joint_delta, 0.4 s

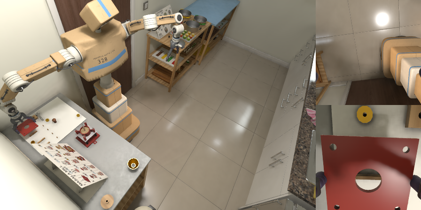R joints -21 97 -99 76 33 18 5, -70 -692 88, 0 0 -100, -8 100 0, 104, tips 0 -61 147, 0 60 147. L joints 126 -12 104 91 84 34 -76, 383 413 403, 0 0 -100, 0 -100 0, 126, tips 0 75 146, 0 -74 147. Torso joints 642. Base. Camera 992 -652 1305, -32 52 -79, 76 64 10

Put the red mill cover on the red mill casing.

R500503502505498499498485t500516501i500473501 L499503502495500500502500 B538519461
